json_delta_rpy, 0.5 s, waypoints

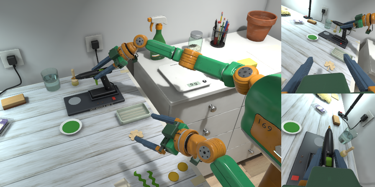R 469 -582 128, 79 -21 -57, 0 -94 34, 31. L 405 -210 136, 34 -87 -37, -82 -47 34, 80. Camera 623 260 682, -30 -72 -62, -92 39 0

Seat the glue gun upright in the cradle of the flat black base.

{"right": {"position": {"x": -0.2, "y": -0.2, "z": -8.0}, "rotation": {"roll": -0.1, "pitch": 0.1, "yaw": 0.0}, "grip": 0.00}, "left": {"position": {"x": -0.6, "y": 0.7, "z": -0.5}, "rotation": {"roll": -0.1, "pitch": -0.1, "yaw": 0.0}}}
